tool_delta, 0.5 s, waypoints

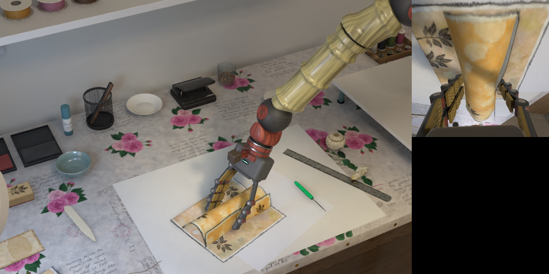R 58 1202 1198, -39 87 -30, 70 7 -72, 70. Camera 1983, 0 63 78, 100 -1 0

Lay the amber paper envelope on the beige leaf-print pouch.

R500500500500500500541
